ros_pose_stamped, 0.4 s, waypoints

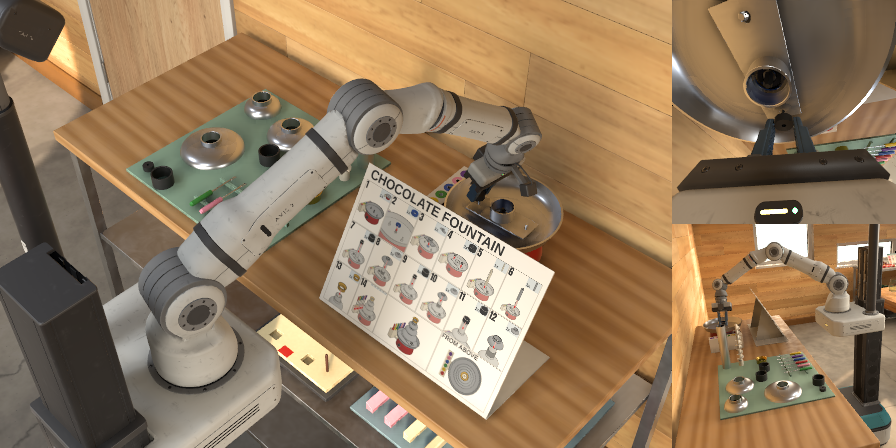R 734 -79 128, 6 37 -93, -99 15 -1, 26. Base. Camera -453 -906 1384, 50 53 -68, 71 -71 -3
pose: {position: {x: 0.7337, y: -0.0787, z: 0.1276}, orientation: {x: -0.641, y: 0.743, z: 0.122, w: 0.146}}
gripper: {position: 0.0259}
base: {forward: 0.0000, left: 0.0000, turn_left: 0.000}

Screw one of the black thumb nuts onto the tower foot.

pose: {position: {x: 0.7329, y: -0.0787, z: 0.1303}, orientation: {x: -0.640, y: 0.744, z: 0.122, w: 0.145}}
gripper: {position: 0.0200}
base: {forward: 0.0000, left: 0.0001, turn_left: 0.001}
